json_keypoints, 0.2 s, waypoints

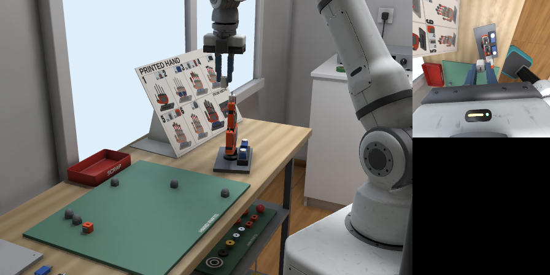R 652 -88 260, 0 0 -100, -81 -59 0, 20. Base. Camera -359 812 600, 72 -59 -36, -64 -77 0
{"arm": {"points": [652.1, -87.8, 380.0, 667.7, -76.3, 259.9, 635.8, -99.7, 260.1]}, "base": [0.0, 0.0, 0.000]}

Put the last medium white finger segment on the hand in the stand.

{"arm": {"points": [643.3, -110.2, 372.4, 650.5, -103.7, 252.4, 635.7, -117.1, 252.4]}, "base": [0.1, 0.0, 0.000]}
